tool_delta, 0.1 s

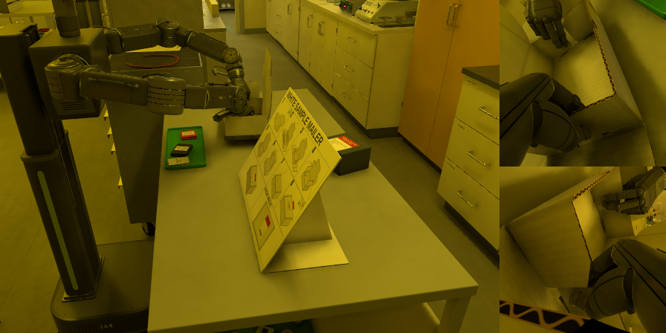R -7 589 1318, 45 89 3, -7 0 100, 0, tips 13 33 104, 20 43 106, 6 42 105, -9 36 47, -18 35 43. L -59 588 1531, -2 100 -1, -33 1 94, 0, tips 7 -36 103, 20 -41 105, 6 -46 106, -9 -36 47, -18 -36 43. Base. Camera 621, -1 49 87, 100 2 0

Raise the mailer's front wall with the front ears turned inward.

R501500504501501500500t500499500i500501500m499500500r500500500l500500500 L499501505499499500500t514463474i494520488m497523484r500501500l500500500 B500500500
